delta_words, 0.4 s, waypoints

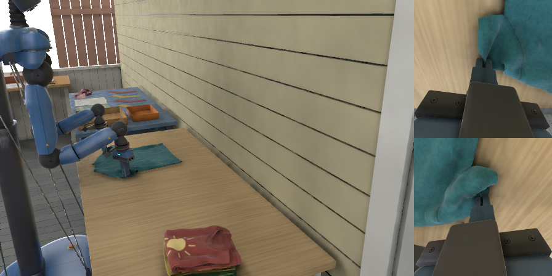R -408 726 1616, 3 100 4, 83 0 -55, 2. L -602 725 1961, 4 100 0, 19 -1 -98, 4. Base. Camera 753, -1 33 95, 100 3 0

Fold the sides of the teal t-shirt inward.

R left 1 down 1 near 14 cw 13 close 1 L left 7 down 2 away 12 cw 4 tipright 1 close 2 B500500500
